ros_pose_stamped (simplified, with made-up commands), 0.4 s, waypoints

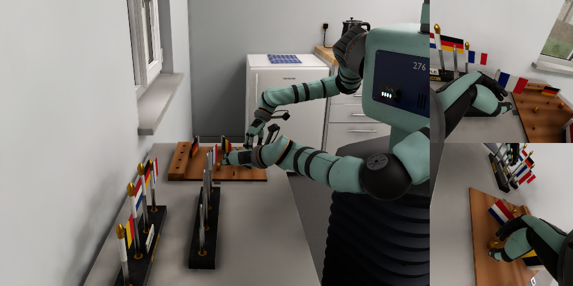R 201 -504 33, 0 0 -100, 96 29 0, 27, tips 13 19 105, 20 59 106, 5 59 106. L 391 -300 116, -20 -83 -53, -97 23 0, 13, tips 13 -26 105, 18 -52 105, 4 -52 105. Base. Camera 841 601 589, -37 -85 -38, -92 40 -1
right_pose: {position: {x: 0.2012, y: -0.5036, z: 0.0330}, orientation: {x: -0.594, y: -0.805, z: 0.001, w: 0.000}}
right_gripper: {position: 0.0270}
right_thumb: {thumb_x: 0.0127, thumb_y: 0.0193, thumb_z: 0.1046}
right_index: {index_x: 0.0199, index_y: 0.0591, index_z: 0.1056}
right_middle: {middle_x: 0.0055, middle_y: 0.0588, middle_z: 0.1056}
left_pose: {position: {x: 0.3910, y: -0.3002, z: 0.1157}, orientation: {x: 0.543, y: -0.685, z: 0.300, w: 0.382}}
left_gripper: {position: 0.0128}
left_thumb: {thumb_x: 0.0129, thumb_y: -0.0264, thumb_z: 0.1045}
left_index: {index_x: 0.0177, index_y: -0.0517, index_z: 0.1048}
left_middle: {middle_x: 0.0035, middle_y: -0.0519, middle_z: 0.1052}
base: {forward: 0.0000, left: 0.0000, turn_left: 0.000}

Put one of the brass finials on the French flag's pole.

right_pose: {position: {x: 0.2016, y: -0.5035, z: 0.0210}, orientation: {x: -0.591, y: -0.807, z: 0.002, w: -0.002}}
right_gripper: {position: 0.0099}
right_thumb: {thumb_x: 0.0128, thumb_y: 0.0276, thumb_z: 0.1046}
right_index: {index_x: 0.0200, index_y: 0.0492, index_z: 0.1057}
right_middle: {middle_x: 0.0055, middle_y: 0.0488, middle_z: 0.1057}
left_pose: {position: {x: 0.3905, y: -0.3006, z: 0.1155}, orientation: {x: 0.545, y: -0.684, z: 0.301, w: 0.380}}
left_gripper: {position: 0.0123}
left_thumb: {thumb_x: 0.0128, thumb_y: -0.0269, thumb_z: 0.1046}
left_index: {index_x: 0.0177, index_y: -0.0521, index_z: 0.1046}
left_middle: {middle_x: 0.0035, middle_y: -0.0521, middle_z: 0.1053}
base: {forward: -0.0001, left: 0.0002, turn_left: 0.001}
